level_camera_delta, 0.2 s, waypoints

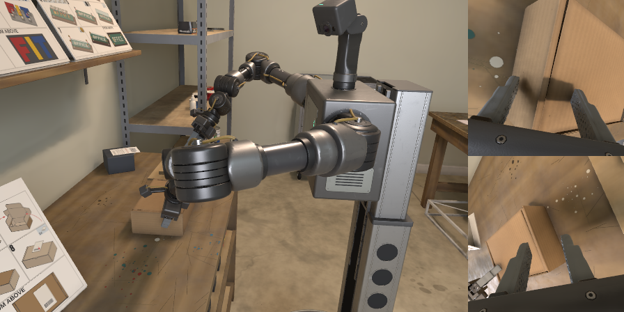R -154 455 1302, -52 74 -41, 24 59 77, 38. L -185 548 978, -30 79 53, 7 -54 84, 65. Base. Camera 1437, 1 35 94, 100 -3 0

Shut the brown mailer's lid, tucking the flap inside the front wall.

R472503554489512501500 L500502499500500500499 B500500500
